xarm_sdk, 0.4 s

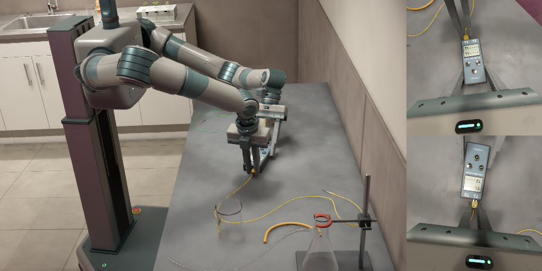R 628 -334 27, 4 18 -98, 98 -18 0, 16. L 639 -204 22, -10 -56 -82, -98 19 0, 64. Base. Camera 863 -1674 868, -25 85 -46, 97 24 -9
right.set_servo_cartesian([628.1, -333.6, 26.7, 179.9, -10.7, 79.8])
right.set_gripper_position(104)
left.set_servo_cartesian([638.9, -203.9, 21.9, -180.0, -34.5, -100.7])
left.set_gripper_position(423)
base.move(0.0, 0.0, 0.0)

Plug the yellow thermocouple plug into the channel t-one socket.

right.set_servo_cartesian([629.9, -321.6, 26.4, 179.9, -11.1, 79.8])
right.set_gripper_position(56)
left.set_servo_cartesian([638.7, -204.6, 19.6, -180.0, -34.7, -100.6])
left.set_gripper_position(355)
base.move(0.0, 0.1, 0.0)
